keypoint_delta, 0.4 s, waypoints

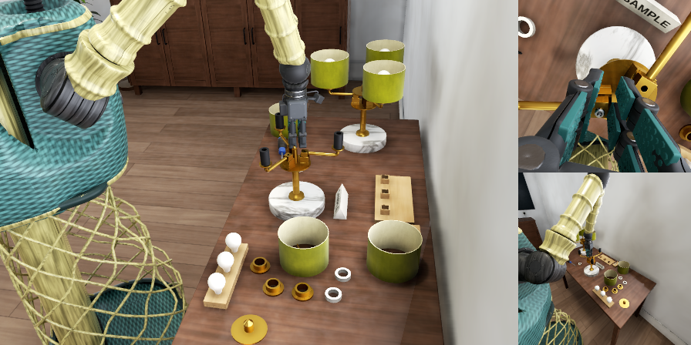R 64 715 1298, 0 100 0, 3 0 -100, 19. Base. Camera 937, -4 53 84, 100 7 0

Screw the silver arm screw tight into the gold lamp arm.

R501500502495501495502501504 B500500500
